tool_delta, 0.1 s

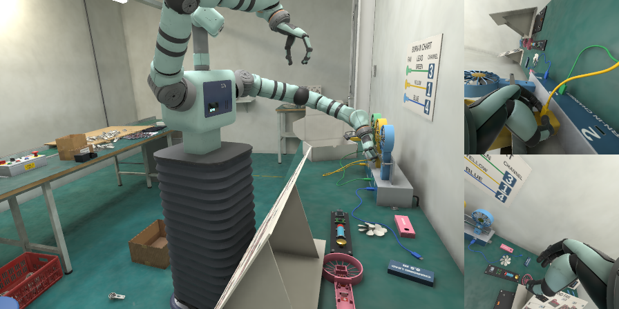R 201 -30 905, 0 100 0, 74 0 -67, 35, tips 12 15 104, 18 63 106, 4 63 105. L 569 385 1128, 43 89 -17, 36 0 93, 3, tips 16 -27 90, 16 -48 91, 5 -37 54. Base. Camera 485, -2 27 96, 100 7 0

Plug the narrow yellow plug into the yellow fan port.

R501502501500500500499t500500500i500500500 L495501503502500504497t501483491i503515489m500499498 B500500500
